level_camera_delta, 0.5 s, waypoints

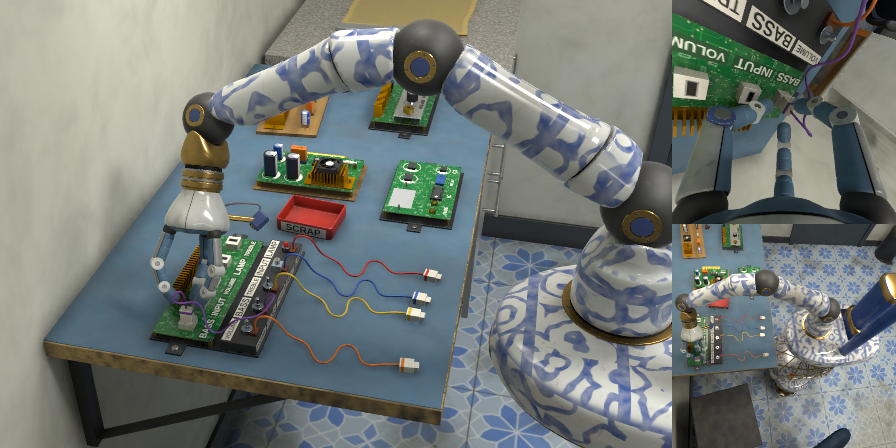R -204 773 954, -11 84 -53, -20 -54 -81, 28, tips 0 -22 147, 19 11 147, -19 11 146. Base. Camera 830, 0 56 83, 100 -1 0

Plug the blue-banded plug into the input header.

R514447515508512486501t500500500i500500500m500500500 B500500500
